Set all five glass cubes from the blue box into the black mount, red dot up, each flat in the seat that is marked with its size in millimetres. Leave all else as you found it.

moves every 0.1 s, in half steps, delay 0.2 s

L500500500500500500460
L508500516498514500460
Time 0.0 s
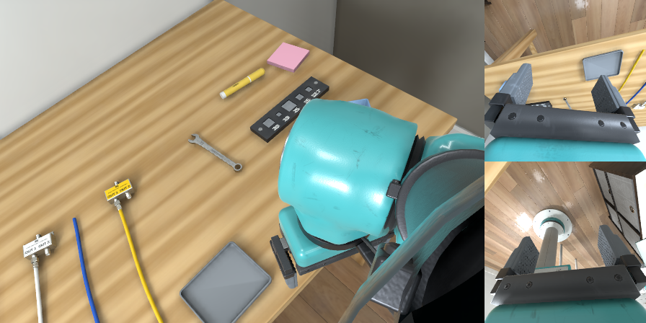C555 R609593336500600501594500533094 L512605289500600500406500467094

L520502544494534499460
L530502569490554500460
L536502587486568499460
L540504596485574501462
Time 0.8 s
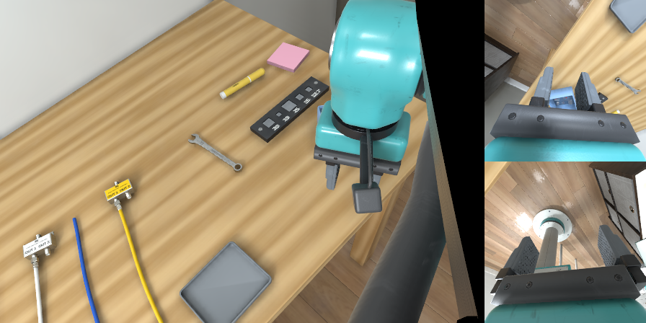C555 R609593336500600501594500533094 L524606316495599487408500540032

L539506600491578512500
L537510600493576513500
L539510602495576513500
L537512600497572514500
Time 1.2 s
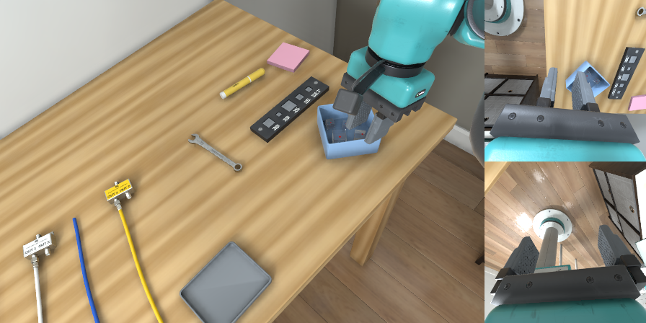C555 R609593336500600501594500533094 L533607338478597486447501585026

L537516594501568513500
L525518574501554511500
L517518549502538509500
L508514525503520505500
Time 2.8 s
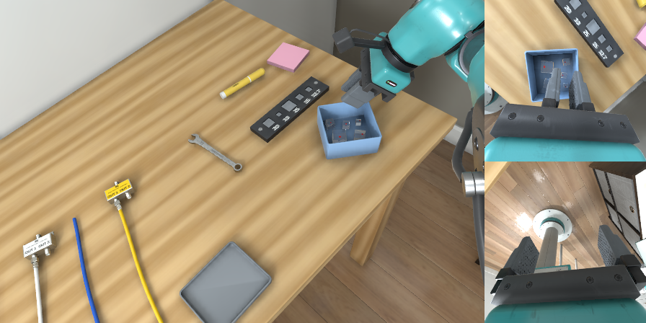C555 R609593336500600501594500533094 L532625369444582508515500599017

L495512503
hold
hold
hold
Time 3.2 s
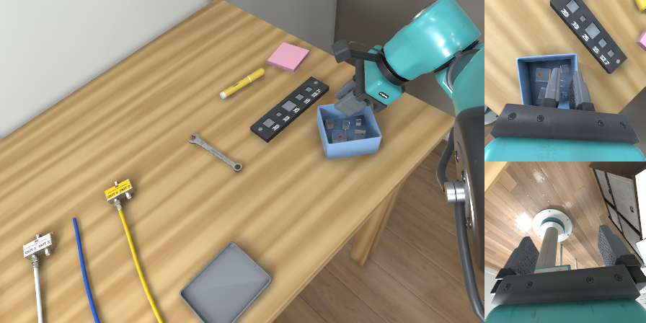C555 R609593336500600501594500533094 L530630370439579509515500599017

L500520500
L500540500
L500548500500502502500
L500542500
L500534500
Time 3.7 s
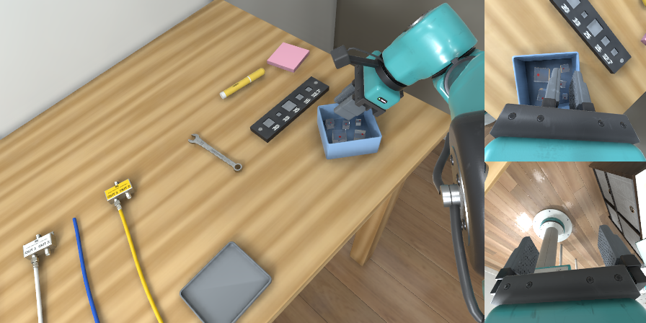C555 R609593336500600501594500533094 L530635370439579509515500599017

L500524500
L500512500
hold
hold
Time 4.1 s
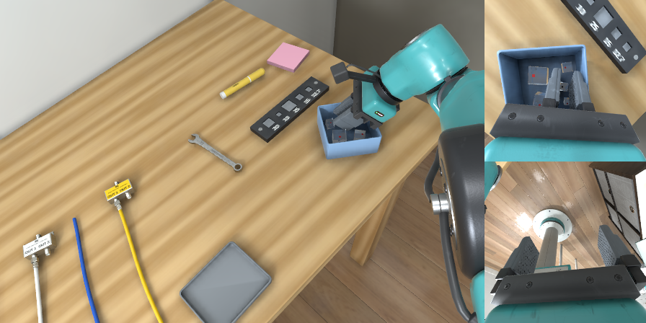C555 R609593336500600501594500533094 L530642370439578510516500599017

L500500500500500500490
hold
hold
hold
hold
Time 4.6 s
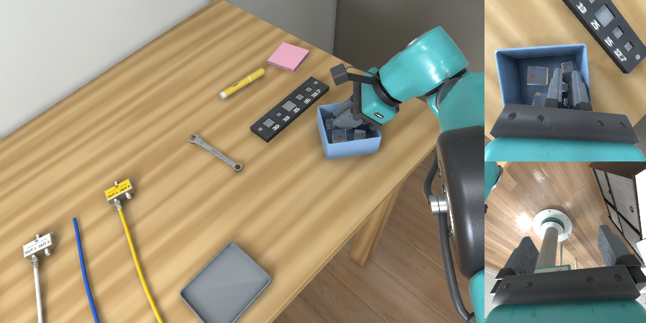C555 R609593336500600501594500533094 L530642370439578510516500599012

hold
L500474500
L500446500
L496426509500508498500
L488424524501518496500
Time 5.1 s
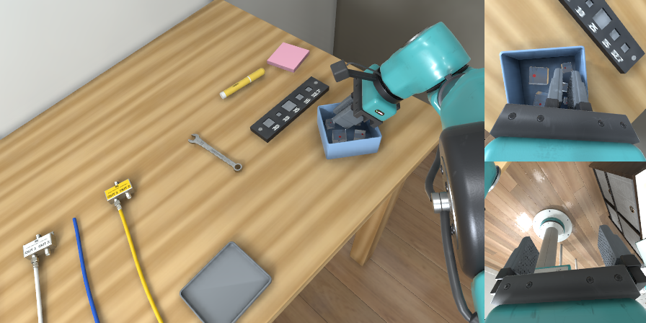C555 R609593336500600501594500533094 L530638370439578510516500599012

L473448551504532493500
L461490575504546491500
L457522584504550491500
L458534584504550491500
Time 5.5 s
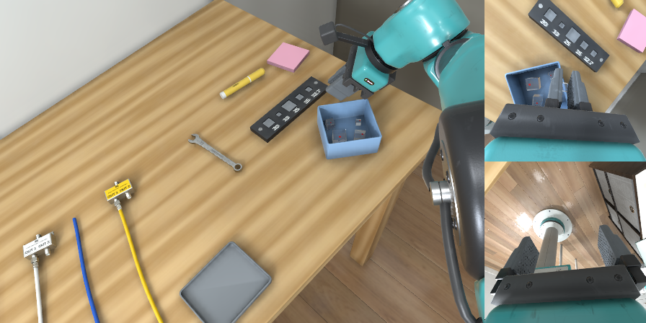C555 R609593336500600501594500533094 L526626378445581522534498594012

L461542575504546493500
L469542560504538493500
L479536542503528495500
L490526524503518497500
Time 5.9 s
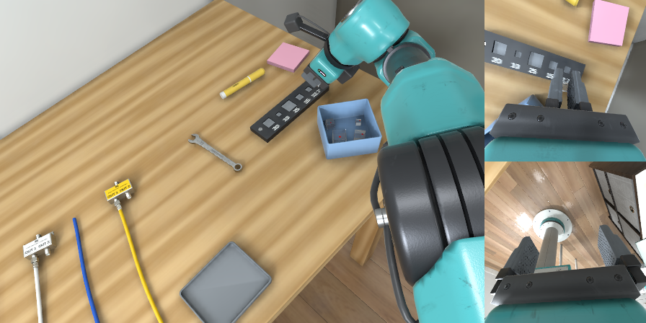C555 R609593336500600501594500533094 L517633395461583540564493576012

L495516513
hold
hold
hold
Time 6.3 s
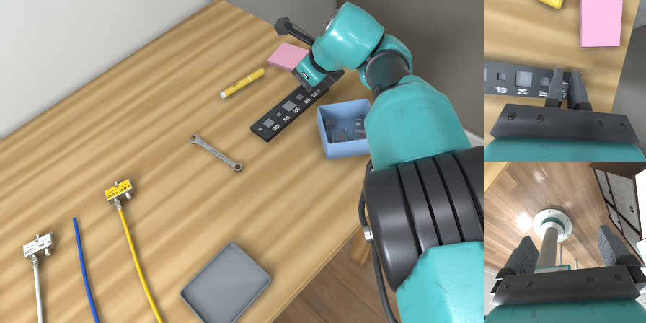C555 R609593336500600501594500533094 L515638400468583545572491568012

L500512500
L500520500498500501500
L500518500
L500508500
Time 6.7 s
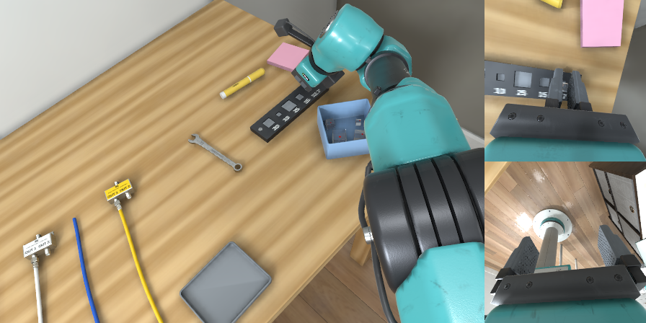C555 R609593336500600501594500533094 L515640400468583545572491569012

L496504499
L492504500500500502500
L494506499501500513500
L500504498501500523500
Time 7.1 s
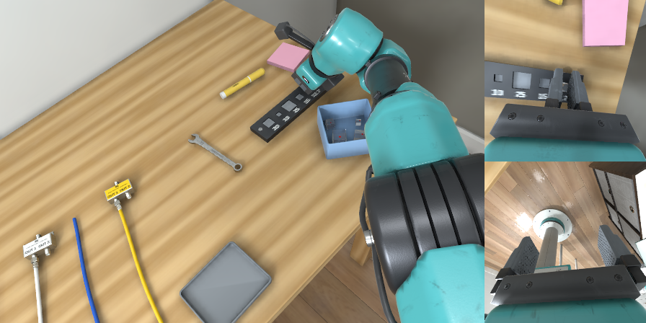C555 R609593336500600501594500533094 L515641400467583544572492569012

L502502499500500518500
R500500500 L502502499500500510500
hold
hold
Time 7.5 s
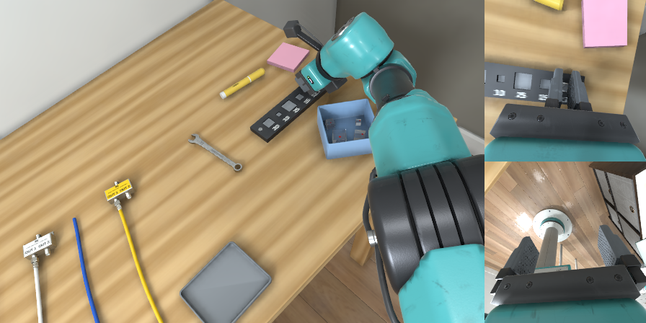C555 R608593336500600501594500533094 L515641400458579545573500568012

R500500500 L498504500500498500510
L498504500500498500504
hold
L500500500
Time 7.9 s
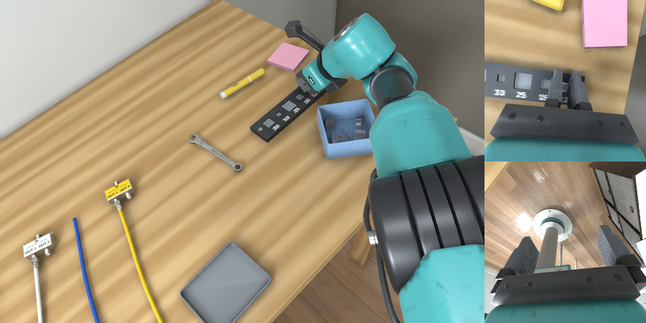C555 R609593336500600501594500533094 L515642400457578545573500569017

L500494500
L502470499
L506446491499494498500
L524448463494472484500
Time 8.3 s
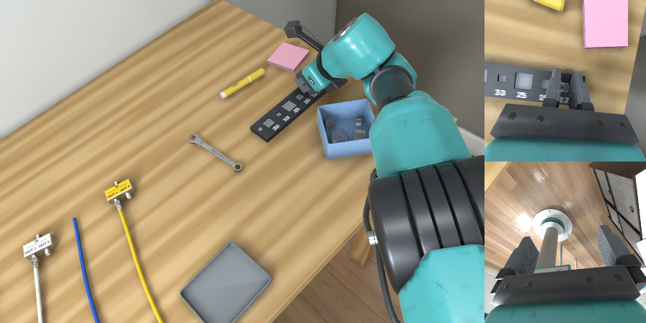C555 R609593336500600501594500533094 L515641400457578545572501569016

L546466431491450471503
L558478417494440468500
L558486415496438466500
L556492417500438465500
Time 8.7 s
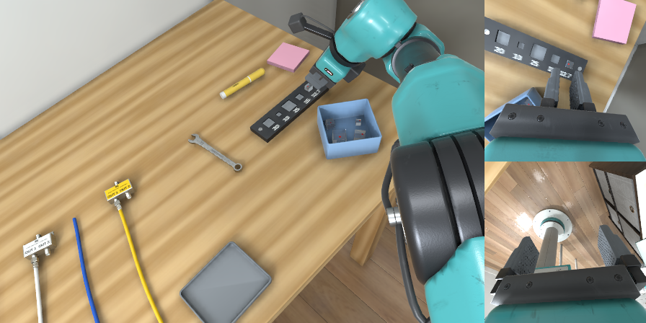C555 R609593336500600501594500533094 L522631390459586531552494585019

L554496425504442468500
L541504442504456476500
L525510465502472484500
L513508483500486492500
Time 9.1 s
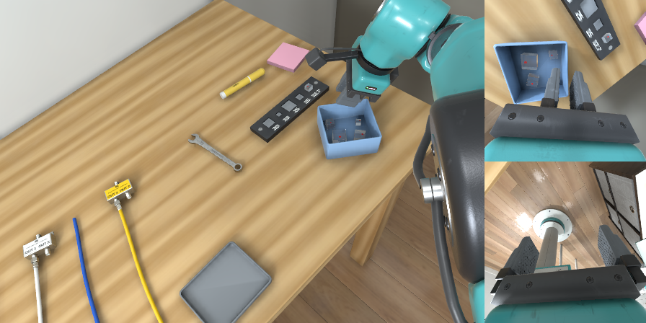C555 R609593336500600501594500533094 L533630373470594517509485598019

hold
hold
hold
L499524504
L500546506
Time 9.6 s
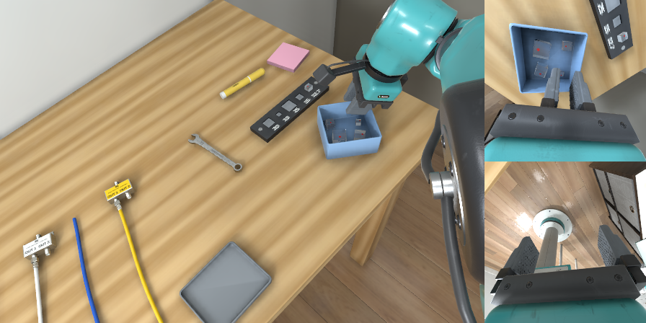C555 R609593336500600501594500533094 L536631370474595515499484599019

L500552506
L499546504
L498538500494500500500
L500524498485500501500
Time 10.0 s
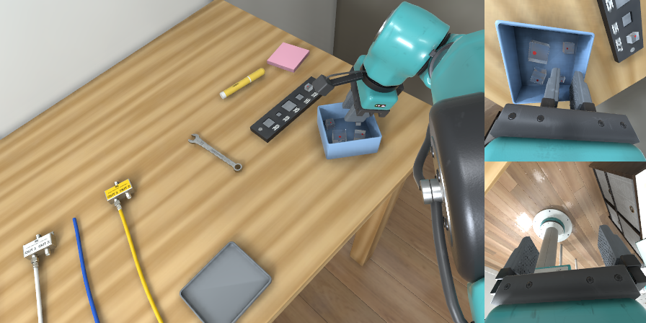C555 R609593336500600501594500533094 L536638371474595515499484599019

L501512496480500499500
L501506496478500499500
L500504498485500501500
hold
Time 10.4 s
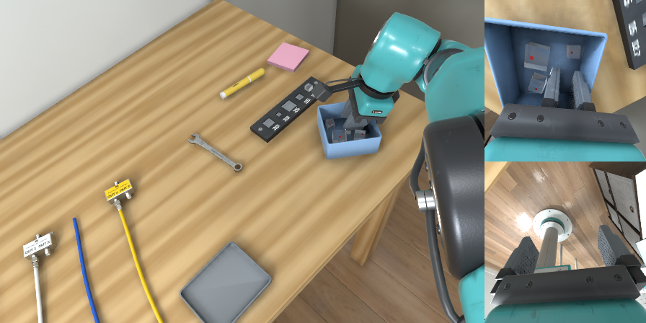C555 R609593336500600501594500533094 L536644371474596506499493600019

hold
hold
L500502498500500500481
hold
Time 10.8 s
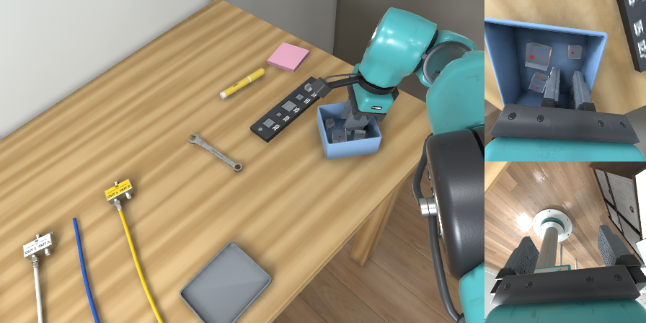C555 R609593336500600501594500533094 L536644370474596500499500600019

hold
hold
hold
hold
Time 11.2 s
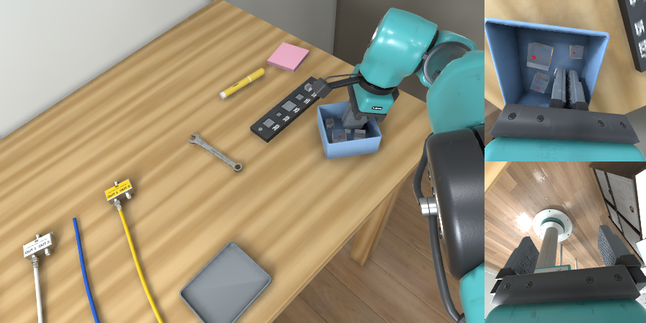C555 R609593336500600501594500533094 L536644370474596500499500600000

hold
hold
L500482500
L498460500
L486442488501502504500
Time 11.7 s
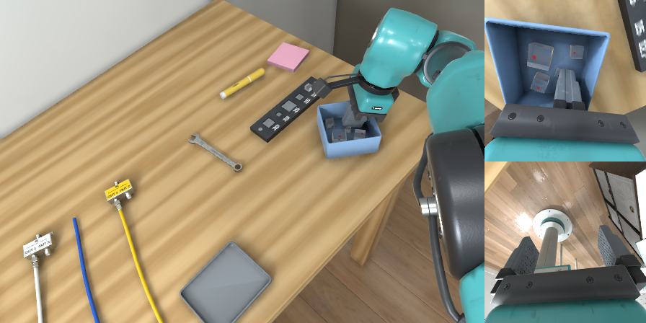C555 R609593336500600501594500533094 L536644370474596500499500600000

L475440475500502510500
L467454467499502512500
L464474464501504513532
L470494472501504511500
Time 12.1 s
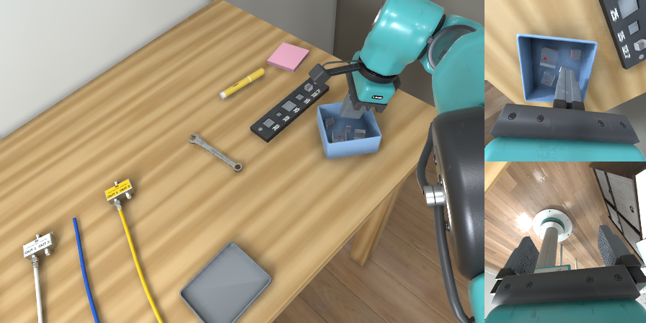C555 R608593336500600501594500533094 L533633367470595500500500600000

L483506484500502506500
L492506492
L497502497
hold
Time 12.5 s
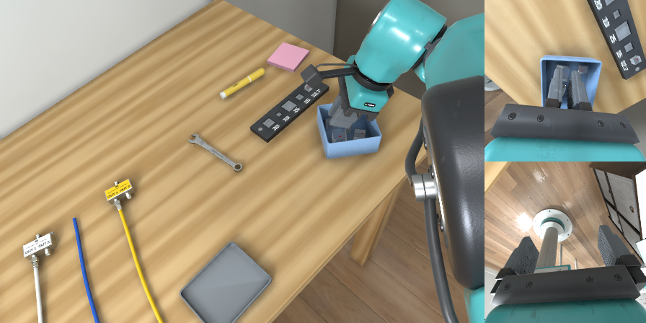C555 R609593336500600501594500533094 L527631362463593502503499600016

hold
hold
hold
L500520500500500502500
L500542500
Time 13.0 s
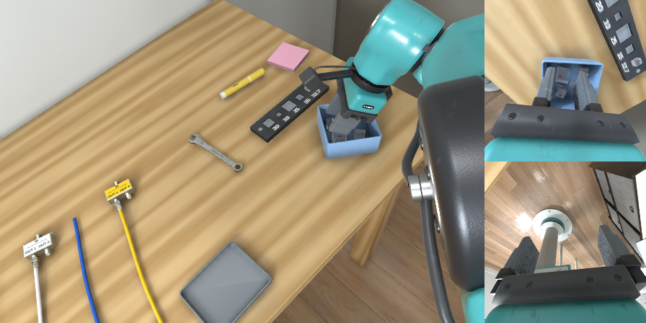C555 R608593336500600501594500533094 L527631361463593502502499600032

L500546500
L500538500
L500532500
L500526500
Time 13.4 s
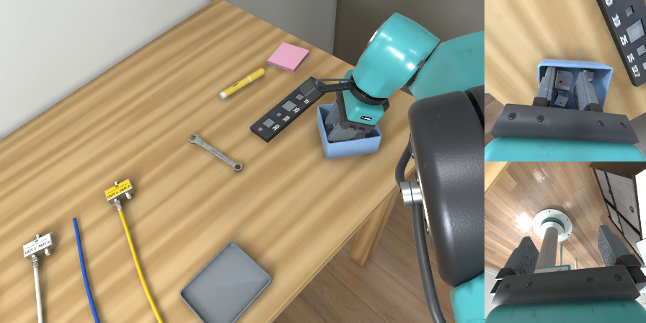C555 R609593336500600501594500533094 L527639361462593501502500600032

L500516500
hold
hold
L500500500498500500484
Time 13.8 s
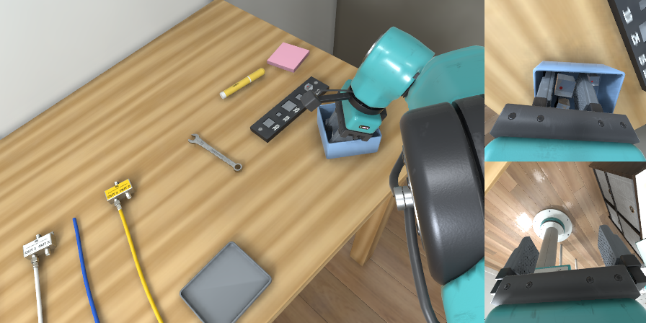C555 R609593336500600501594500533094 L526644361462593501502500600032

hold
hold
hold
hold
hold
